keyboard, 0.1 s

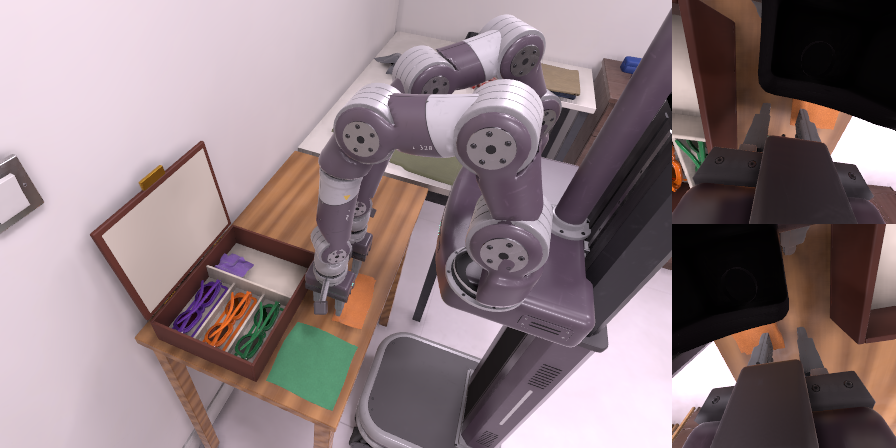R 65 787 634, -2 100 -7, -93 0 37, 37. L 27 786 532, 3 100 6, 93 -1 -38, 38. Base. Camera 813, 4 70 71, 100 -5 0

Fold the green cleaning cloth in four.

R> d1 r7 L> r7 s1
